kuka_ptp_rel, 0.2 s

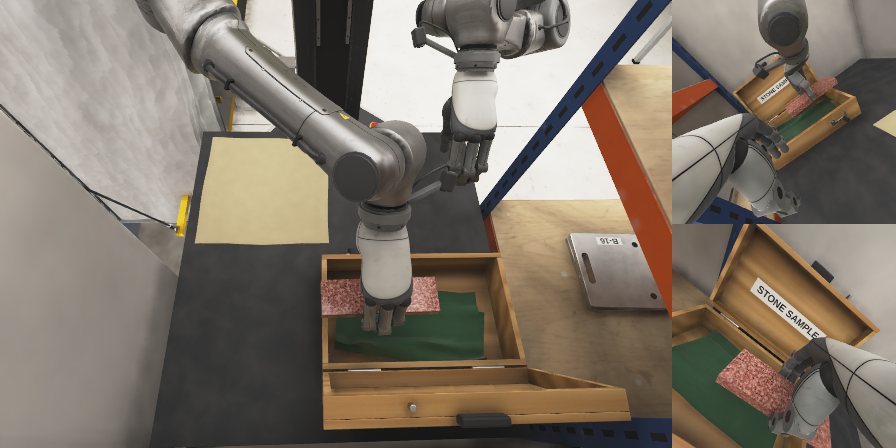R joints 77 25 -75 53 -130 59 -120, 811 -50 915, 3 -4 -100, 99 -10 4, 49, tips 13 16 134, 25 81 135, 7 82 135, -11 82 132. L joints 31 28 -44 123 8 -92 53, 601 102 953, 14 -2 -99, -98 11 -14, 59, tips 12 -13 134, 25 -89 135, 6 -89 135, -11 -89 131. Torso joints 770. Base. Camera 953 -161 1473, -44 9 -89, 14 99 3

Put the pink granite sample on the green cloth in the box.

R: PTP_REL {A1 1.25, A2 -6.84, A3 0.15, A4 -8.40, A5 -0.65, A6 -1.06, A7 -0.15}
R: GRIP(34.3)
